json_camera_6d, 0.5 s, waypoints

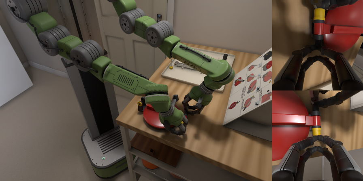R 187 166 777, 47 60 65, 80 2 -60, 0, tips 18 -5 146, 18 4 146, -18 3 146, -18 -6 146. L 248 88 857, -26 61 75, -85 -51 13, 0, tips 17 3 146, 18 -5 146, -18 -3 145, -18 6 146. Base. Camera 671, -7 -76 -64
{"right": {"position": [0.187, 0.166, 0.777], "rotation": [0.377, -0.797, 0.472, 0.800, 0.023, -0.600], "gripper": 0.000, "thumb": [0.018, -0.005, 0.146], "index": [0.018, 0.004, 0.146], "middle": [-0.018, 0.003, 0.146], "ring": [-0.018, -0.006, 0.146]}, "left": {"position": [0.248, 0.088, 0.857], "rotation": [-0.461, 0.600, -0.654, -0.849, -0.513, 0.127], "gripper": 0.000, "thumb": [0.017, 0.003, 0.146], "index": [0.018, -0.005, 0.146], "middle": [-0.018, -0.003, 0.145], "ring": [-0.018, 0.006, 0.146]}, "base": [0.000, 0.000, 0.000]}

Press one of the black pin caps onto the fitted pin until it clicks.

{"right": {"position": [0.192, 0.159, 0.784], "rotation": [0.366, -0.807, 0.464, 0.802, 0.020, -0.598], "gripper": 0.000, "thumb": [0.018, 0.032, 0.116], "index": [0.018, -0.045, 0.097], "middle": [-0.018, -0.045, 0.098], "ring": [-0.018, 0.043, 0.099]}, "left": {"position": [0.243, 0.092, 0.851], "rotation": [-0.462, 0.589, -0.663, -0.847, -0.515, 0.132], "gripper": 0.000, "thumb": [0.019, -0.033, 0.115], "index": [0.018, 0.045, 0.097], "middle": [-0.018, 0.045, 0.098], "ring": [-0.018, -0.042, 0.100]}, "base": [0.000, 0.000, 0.000]}
